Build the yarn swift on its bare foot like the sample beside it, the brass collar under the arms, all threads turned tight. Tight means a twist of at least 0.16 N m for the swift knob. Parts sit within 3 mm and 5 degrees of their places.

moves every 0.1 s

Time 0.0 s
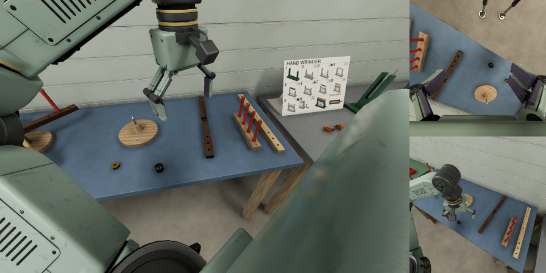C545 R489548323500600500423500436120e422530281 E460545

hold
B502499496
B506496486
B512492472
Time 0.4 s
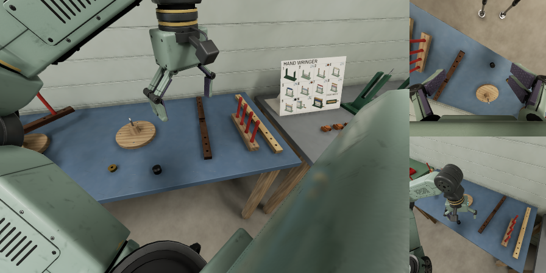C545 R489548323500600500423500436120e422530280 E460545

B518488457
B523484445
B526481436
B529479429
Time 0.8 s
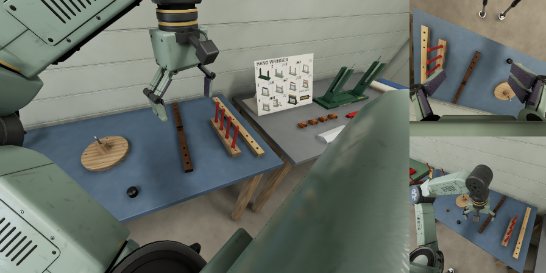C545 R489548323500600500423500436120e421530277 E460545

B530478426
B530478426
B529478428
B527480434
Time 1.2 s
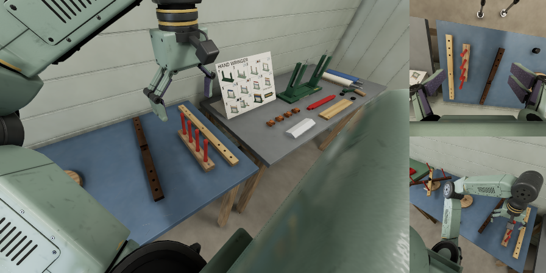C545 R489548323500600500423500436120e421530277 E460545

B523484444
B519487454
B513491469
B507495483
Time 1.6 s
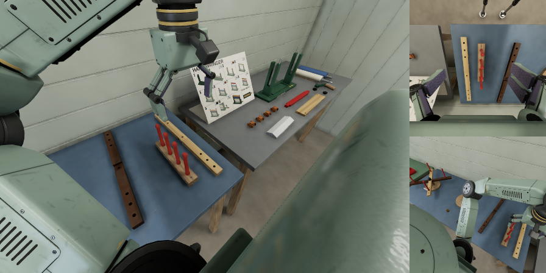C545 R489548323500600500423500436120e422530280 E460545

hold
hold
hold
hold
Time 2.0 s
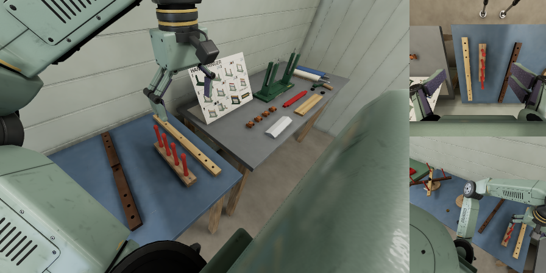C545 R489548323500600500423500436120e422530281 E460545

hold
E507500
E528499
E560497
E594496
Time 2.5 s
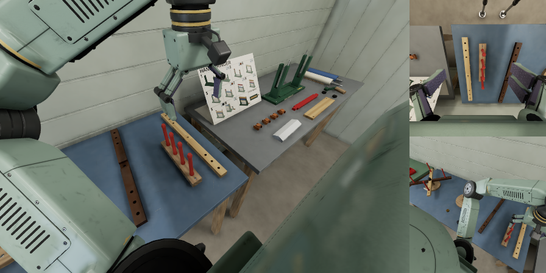C545 R498548324500600500418500443120e428530288 E465545

E622495
E641494
E648493
E641494
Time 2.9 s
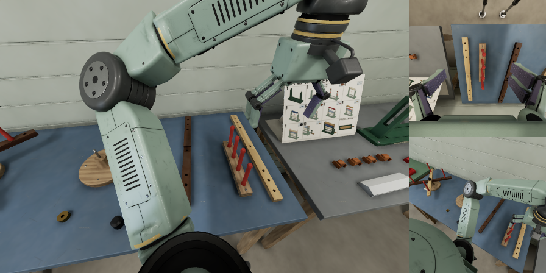C543 R547548310500600500400500494120e469531316 E496543

E620495
E590496
E554498
hold
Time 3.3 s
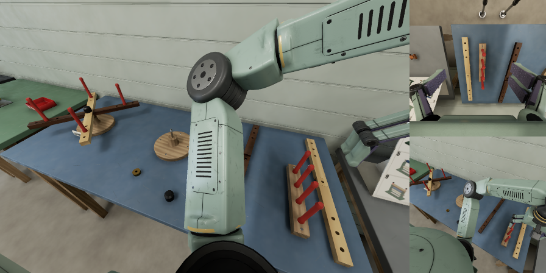C542 R578549282500600500407500536120e508531321 E521542

hold
hold
hold
hold
hold
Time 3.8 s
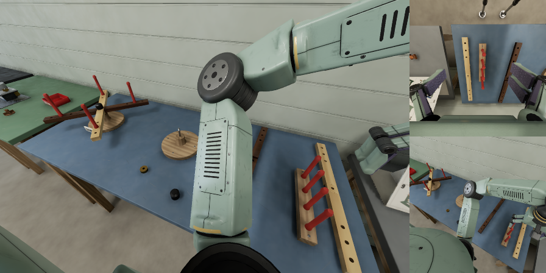C542 R579549280500600500408500539120e512531321 E523542

R491499503500498500460
R481498508500496500460e476499500
R467503514500494500460e459502501
R456509518500493500460e448509501
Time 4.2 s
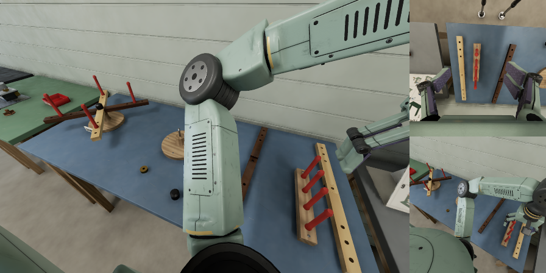C542 R570550284500600500406500533102e502532321 E523542

R450515520500492500460e442516500
R448517521500492501460e438518496
R449518520500493501462e439517490
R450519520500493501500e438517484
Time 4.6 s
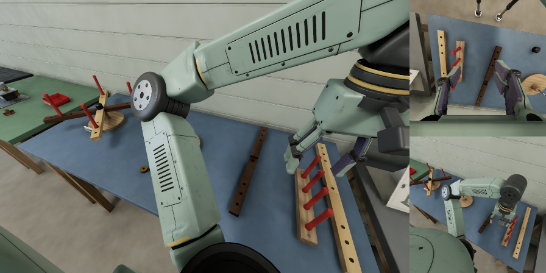C542 R549557292501600500403501523065e477539319 E523542

R450519521500493501500e438518478
R449520521500493501500e439519472
R450520520500493501500e441519466
R450520520500493501500e446518461
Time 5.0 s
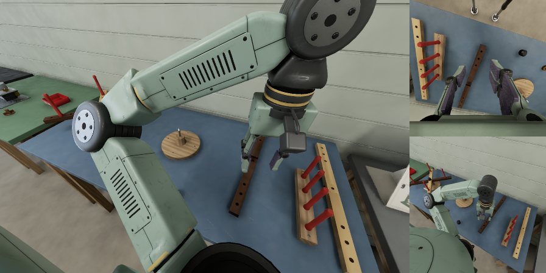C542 R528565301501600500401501513050e451547308 E523542

R451520521500493501500e451518458
R450521521500493501500e454515452
R450521520500493500500e458508443
R450521520500493501500e464501438
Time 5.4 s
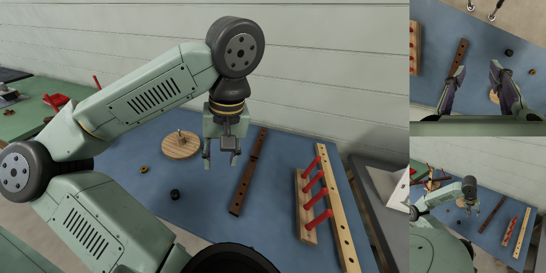C542 R507574309501600499400501503050e432554289 E523542

R450522521501493501500e472496436
R451522521501493501500e480492439
R450522521501493500500e488487442
R450522521501493500500e493489451
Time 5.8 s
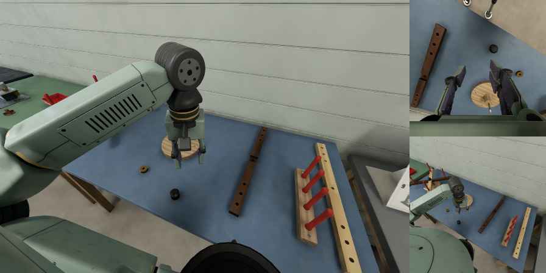C542 R489582317500600499400500494050e423551264 E523542

R450523521501493501500e497490461
R450523521501493501500e497499473
R451523521501493501500e495509484
R452523521501493500500e494517492
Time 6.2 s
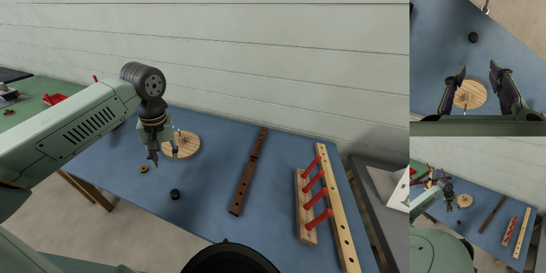C542 R466593326500600500401500483050e421552251 E523542

R453524521500493501500e494517495
R453525521500493501500e495516497
R454527521501493501500
R457527519501493501500
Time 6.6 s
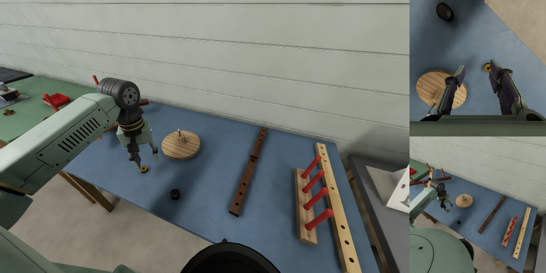C542 R449602333501600499403501475050e419559250 E523542

R468524515501494501500
R480518510501495501500
R491510506
R497504503
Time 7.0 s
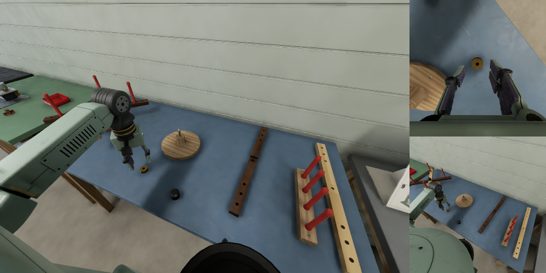C542 R439610337500600500405500468050e418563251 E523542

hold
hold
hold
R501510501
R501520501
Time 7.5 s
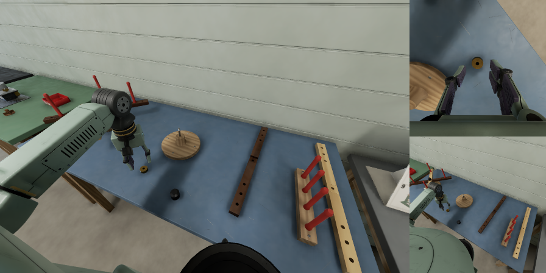C542 R439612338500600500405500468050e418564251 E523542

R501525501
R500522500500499500472
R500515500
R500507500500500500500
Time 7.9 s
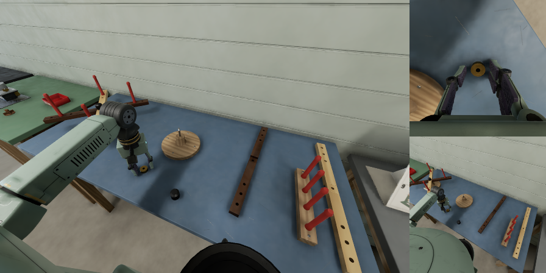C542 R439621338500600500406500467044e417568251 E523542

hold
hold
hold
hold
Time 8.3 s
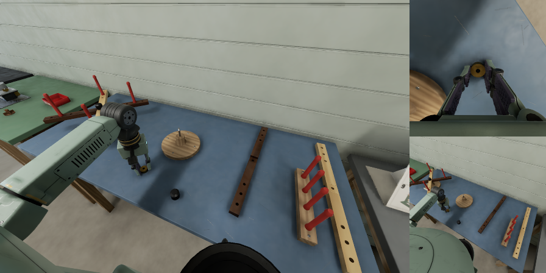C542 R439621338500600500405500468027e417568251 E523542

hold
hold
hold
R501491501
R503482503500501500500
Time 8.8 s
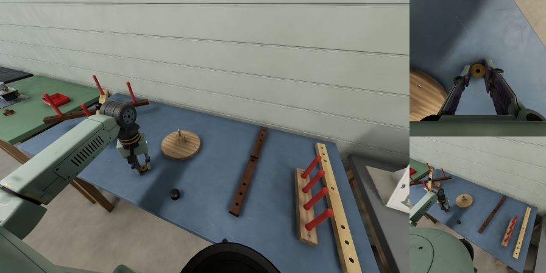C542 R439619338500600500405500468027e417568251 E523542

R511473511500503500500
R520469520499504500500
R526467528500505500500
R529469531500505500500
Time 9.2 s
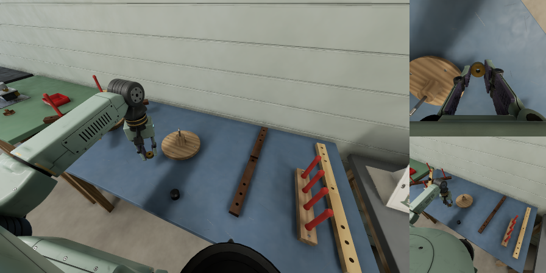C542 R448606347500600500404500473027e419561260 E523542

R530472531500505500500
R532473533500505500500
R532476533500505500500
R532477534501505500500
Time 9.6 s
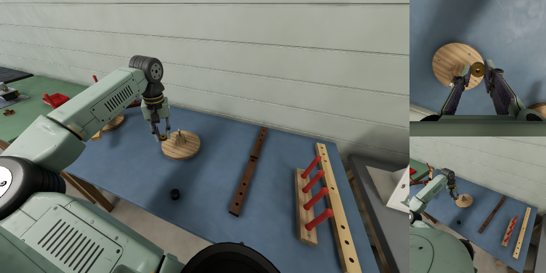C542 R461595360500600499402500480027e426555277 E523542

R532481534501506500500
R530486531501506500500
R522497523500504500500
R513504514500503500500
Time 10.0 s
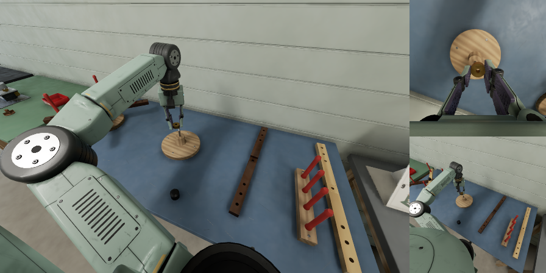C542 R471591371500600499401500487027e434552291 E523542

R506505506
hold
hold
R499500500
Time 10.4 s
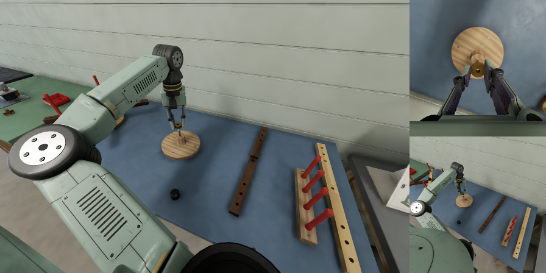C542 R472592372500600500401500488027e435552293 E523542

hold
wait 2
R500501500
R501502501
R501503501
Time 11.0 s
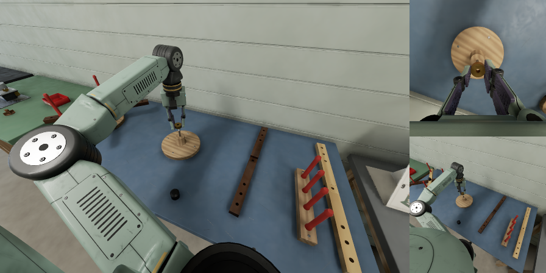C542 R472593373500600500401500488027e435553293 E523542

R501504501
R500505500
R500505500
R500505500
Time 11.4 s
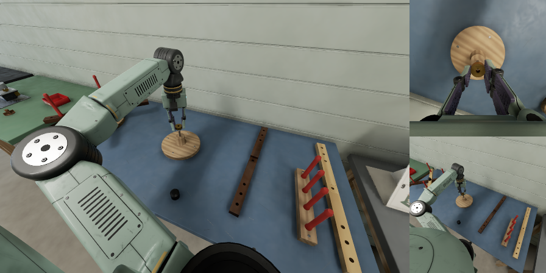C542 R473595373500600499401500488027e435553293 E523542

R500505500
R500505500
R500505500
R500505500
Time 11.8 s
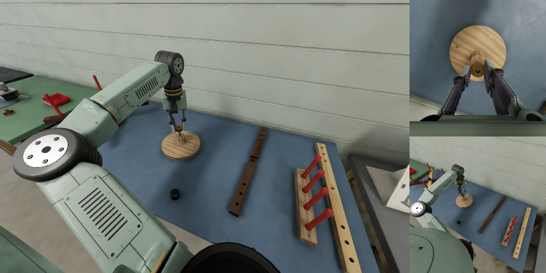C542 R473597373500600500401500488027e435555293 E523542

R500506500
R500506500
R500505500
R500505500
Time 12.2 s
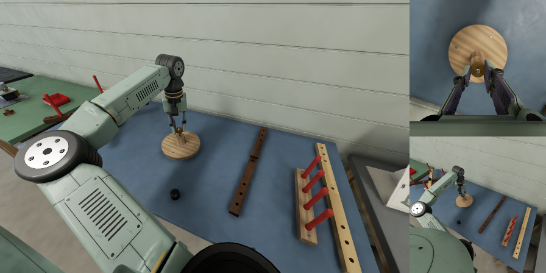C542 R473599373500600500401500488027e434556293 E523542

R500506500
R500506500
R500505500
R500505500
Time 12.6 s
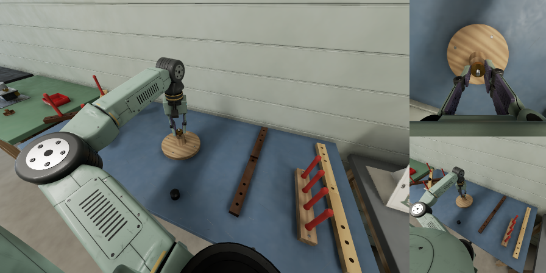C542 R473602373500600499401500488027e434557293 E523542

R500505500
R500505500
R500505500
R500506500
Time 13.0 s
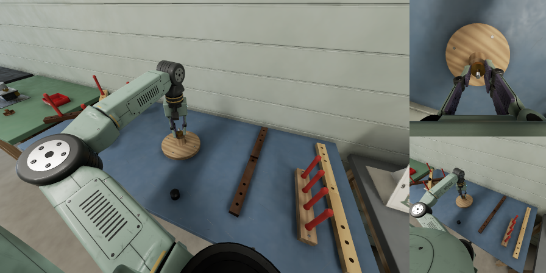C542 R473604373500600500401500488027e433558293 E523542

R500506500
R500505500
hold
R500501500500500500519
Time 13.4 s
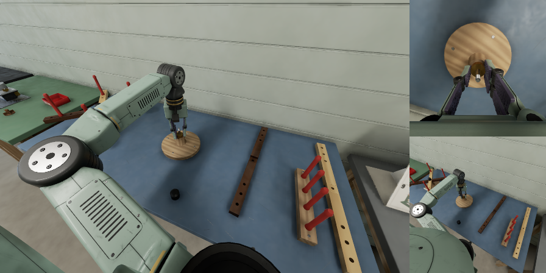C542 R473606373500600500401500488027e433559293 E523542

hold
hold
hold
hold
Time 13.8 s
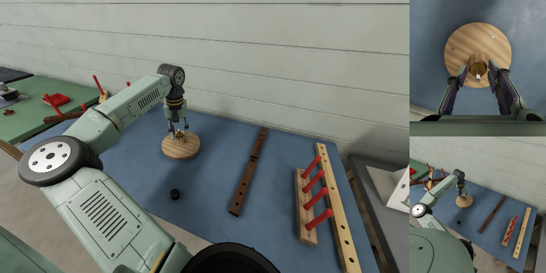C542 R473606373500600500401500488046e433559293 E523542

hold
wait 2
R500491500
R500480500
R501468500
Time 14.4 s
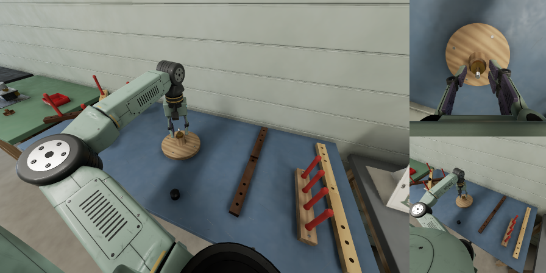C542 R473602373500600500401500488046e434557293 E523542

R504463499500501500500
R517467497500504500500
R531477495500508500504e511484507
R544489494500510500500
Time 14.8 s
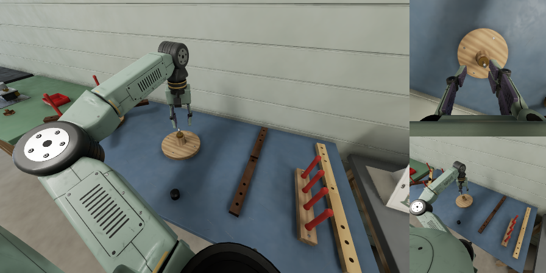C542 R479590372500600500400500494047e437551295 E523542

R551496493500511500500
R553504492500510500500
R553507492500510500500
R552509492500510500500
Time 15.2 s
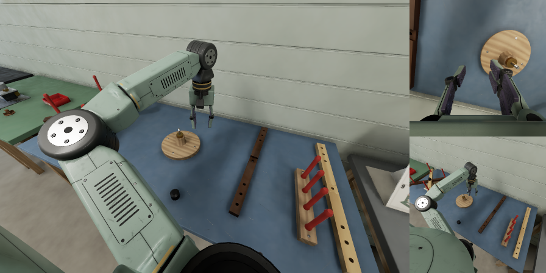C542 R500590369499600500400499509050e443549302 E523542

R552511492500510500500
R551513492500510499500
R552513492500510499500
R551514493500510499500
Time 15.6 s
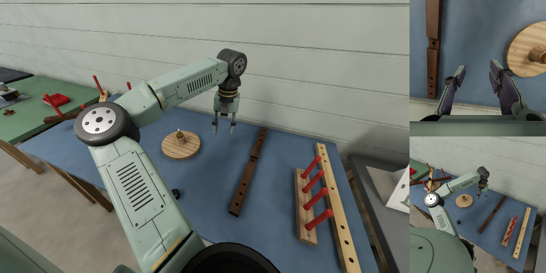C542 R522595365500600500403500523050e452551310 E523542

R552515492500510500500
R550517492500509500500e528503520
R550518492500510499500e531503520
R546519493500510499500
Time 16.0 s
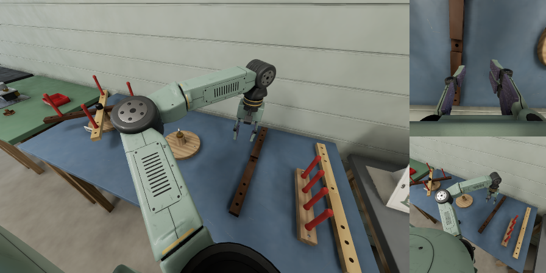C542 R543602362499600500407499536050e464552319 E523542

R543521494500509499500
R530520496500507500500
R519517497500505500500
R508509499
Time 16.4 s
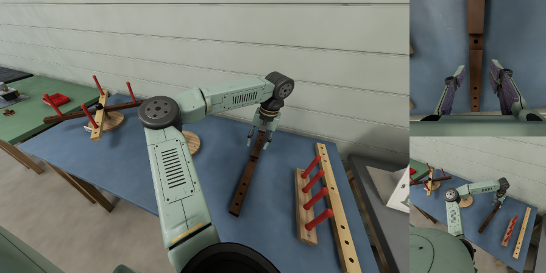C542 R556610360499600500411499546050e474555325 E523542

R503503499500501499500
hold
hold
hold
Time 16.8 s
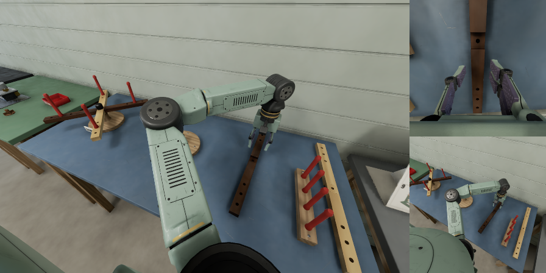C542 R557611360500600500412500547050e474556325 E523542

R500510500
R501520500
R501525500500501500500
R501522500501501500470
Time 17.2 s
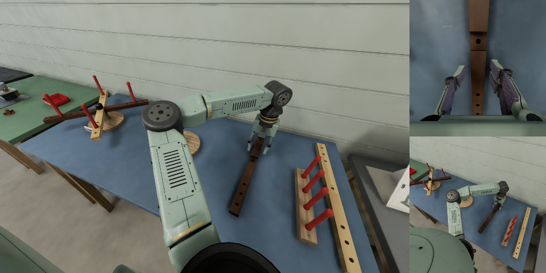C542 R557617359500600500412500547050e474559326 E523542

R500514500
R499507500
hold
R500500500
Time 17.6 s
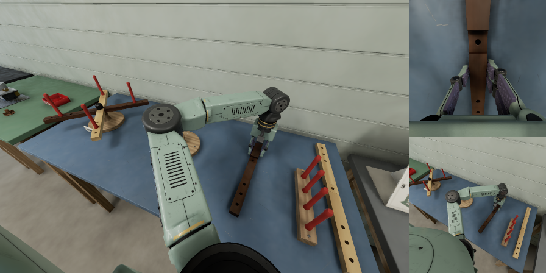C542 R557621359500600500412500548032e473561326 E523542

hold
hold
hold
hold
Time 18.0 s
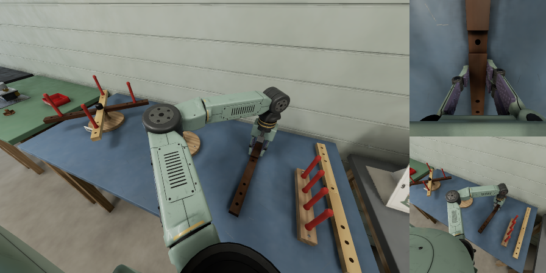C542 R557621359500600500412500548031e473561326 E523542

hold
R499490500500499500500
R497480501500497500500
R487471505500492500500
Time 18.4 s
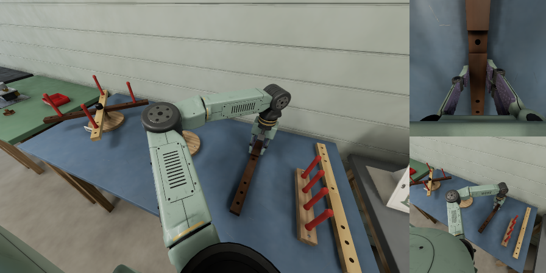C542 R557617360500600501411500546031e473559326 E523542

R476469508499486500500
R466469511499482500500
R462473512500481500500
R460477512500481501500
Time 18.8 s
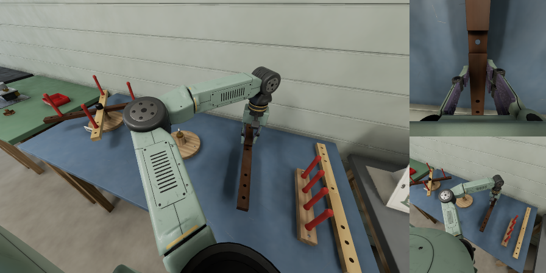C542 R544605364500600500403500524031e465553320 E523542

R460480511499481500500
R458481511500481500500
R457483511500481500500
R457484510500481501500
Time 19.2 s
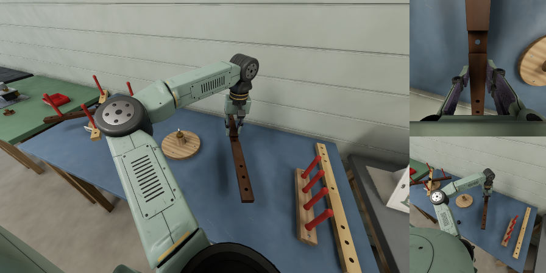C542 R527597368500600501400501497031e456549313 E523542

R457485510499481501500
R458486509500482500500
R457487508500481500500
R457487507500481500500
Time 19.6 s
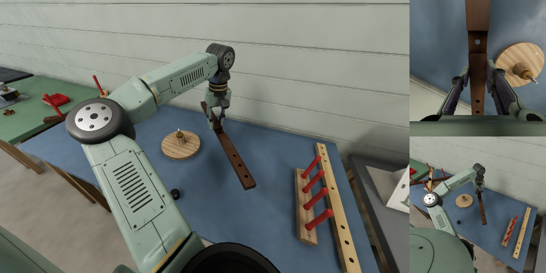C542 R509591372500600501405500469031e449547306 E523542

R458488507499481500500
R458489507500481500500e490491485
R458490506500481501500
R459491505500481501500
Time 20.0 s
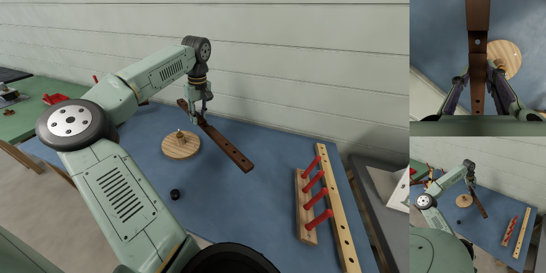C542 R492587375500600500417500445031e445544300 E523542

R460492505500481500500
R460494504500481500500
R461495503500482500500
R462498503500481500500
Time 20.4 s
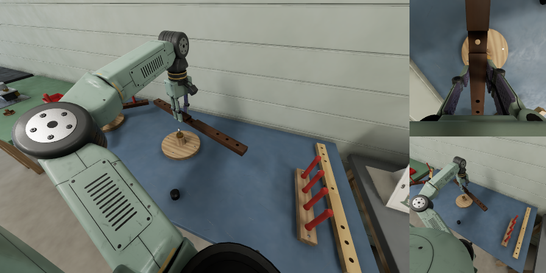C542 R475585377500600500435500424031e441543295 E523542

R464501502500481500500
R468508501500482500500
R474513500500484500500
R484518500499489500500
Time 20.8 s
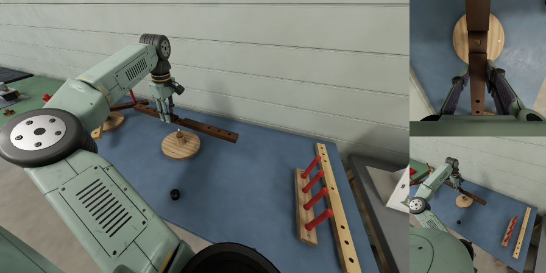C542 R462588378500600500457500410031e438544292 E523542

R494518500500495500500
R499513499500498500500
hold
hold
